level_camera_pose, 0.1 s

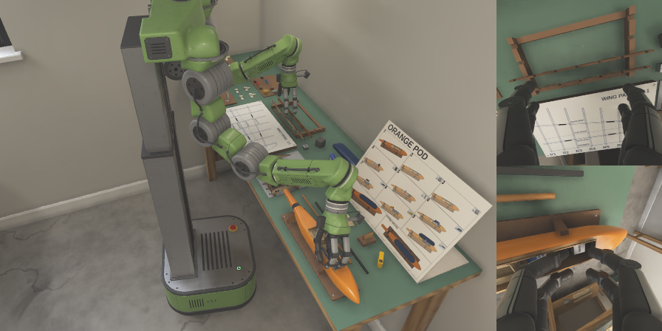R 211 925 659, -9 88 -47, 34 -42 -85, 28, tips 18 -23 146, 18 21 146, -18 18 145, -18 -18 145. L 150 895 1458, 0 100 0, 14 0 -99, 126, tips 18 74 147, 18 -74 147, -18 -74 147, -18 74 147. Base. Camera 998, -1 65 76, 100 2 0
R553731415491588453534458415028t500500500i500500500m500500500r500500500 L537724614500600500514500401126t500500500i500500500m500500500r500500500 B500500500

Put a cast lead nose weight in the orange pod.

R553731414494589454533459415063t500483499i500521500m500514502r500486502
